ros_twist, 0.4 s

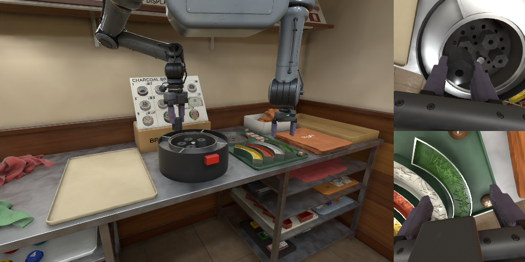R 300 -420 102, 0 0 -100, 2 -100 0, 94. L 216 139 227, 0 0 -100, 48 -88 0, 38. Base. Camera -655 164 448, 95 -12 -30, -13 -99 -1

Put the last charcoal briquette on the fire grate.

right_twist: {linear: {x: 0.000, y: 0.000, z: 0.000}, angular: {x: 0.00, y: 0.00, z: 0.00}}
right_gripper: {position: 0.094}
left_twist: {linear: {x: -0.051, y: -0.215, z: -0.094}, angular: {x: 0.01, y: -0.01, z: -0.30}}
left_gripper: {position: 0.028}
cmd_vel: {linear: {x: 0.000, y: 0.000}, angular: {z: 0.000}}
